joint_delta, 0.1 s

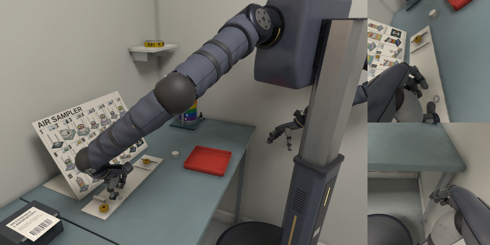R joints -57 25 -7 115 25 -18 15, 150 -201 -13, -7 37 -93, 100 -3 -8, 96, tips 15 -12 123, 21 106 124, 4 106 125, -13 107 122, -28 104 102. L joints -30 66 -2 57 134 -58 -114, 253 603 27, 0 0 -100, -67 75 0, 14, tips 17 -26 107, 17 -68 108, 6 -43 74, -10 -40 66, -21 -39 59. Torso joints 845. Camera -404 827 572, 73 -56 -40, -61 -79 -1

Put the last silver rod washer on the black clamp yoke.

R500501500500500501500500t500500500i500500500m500500500r500500500 L546478475466478490490501t500500500i500500500m500500500r500500499l500500500
